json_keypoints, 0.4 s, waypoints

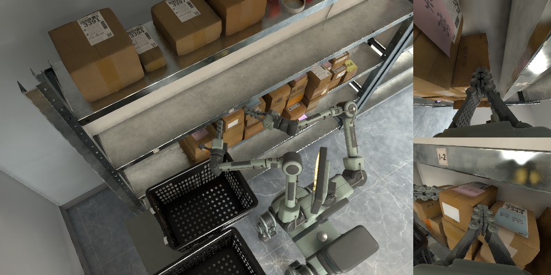R 605 118 1260, 87 46 -16, 45 -89 -9, 0. L 611 272 1257, 80 -60 -8, 10 0 99, 0. Camera -77 695 2669, 41 -21 -89, -51 -86 -4
{"right": {"points": [499.7, 62.5, 1279.0, 600.0, 126.6, 1261.1, 609.0, 108.9, 1259.3]}, "left": {"points": [515.3, 343.7, 1266.6, 612.0, 272.0, 1266.6, 610.0, 272.0, 1246.7]}}

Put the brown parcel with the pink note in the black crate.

{"right": {"points": [476.4, 82.7, 1278.3, 576.4, 147.7, 1261.1, 585.5, 130.0, 1259.1]}, "left": {"points": [503.8, 352.9, 1268.5, 597.6, 277.3, 1267.6, 595.3, 277.6, 1247.4]}}
